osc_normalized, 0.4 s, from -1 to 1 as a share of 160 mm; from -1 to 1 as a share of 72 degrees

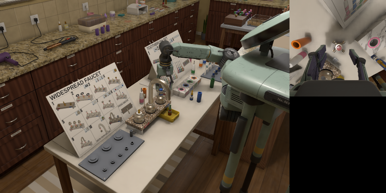R 662 14 932, 0 0 -100, -51 -86 0, 68. Base. Camera -210 918 1664, 64 -55 -54, -65 -76 0

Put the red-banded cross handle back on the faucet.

[0.006, 0.008, -0.177, 0.000, 0.000, -0.007, -0.09, 0.000, 0.000, 0.000]
